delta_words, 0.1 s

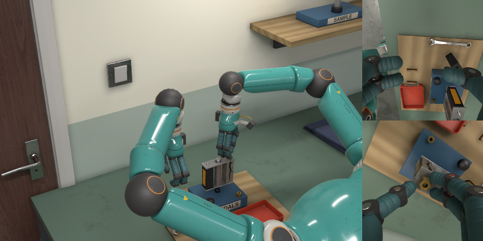R 137 899 1406, 0 100 -1, -47 -1 -88, 16, tips 0 -17 146, 12 16 147, -12 16 147. L -38 851 1198, 0 100 0, -44 0 90, 45, tips 0 32 129, 12 -30 131, -12 -30 131. Base. Camera 1962, -1 49 87, 100 1 0

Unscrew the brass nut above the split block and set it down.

R right 1 near 1 cw 28 tipright 1t500500500i500500500m500501500 L right 0 open 1t500500500i500499500m500499500 B500500500
